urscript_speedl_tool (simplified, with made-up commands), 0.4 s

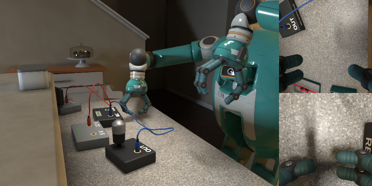R -18 319 900, -6 98 -18, -92 -12 -37, 26, tips 0 -22 130, 12 21 131, -12 21 130. L 198 156 582, -35 93 -14, 91 37 17, 60, tips 0 39 138, 12 -38 138, -12 -38 138. Base. Camera 1250, 0 24 97, 100 0 0

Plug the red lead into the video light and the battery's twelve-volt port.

right: speedl(in_tool([-0.006, 0.002, 0.015, 0.00, 0.00, 0.00]), a=5)
right: rq_move(202)
right: set_thumb([0.000, 0.000, 0.000])
right: set_index([0.000, 0.000, 0.000])
right: set_middle([0.000, 0.000, 0.000])
left: speedl(in_tool([0.000, 0.000, 0.000, 0.00, 0.00, 0.00]), a=5)
left: rq_move(134)
left: set_thumb([0.000, 0.000, 0.000])
left: set_index([0.000, 0.000, 0.000])
left: set_middle([0.000, 0.000, 0.000])
set_base([0.000, 0.000, 0.000])
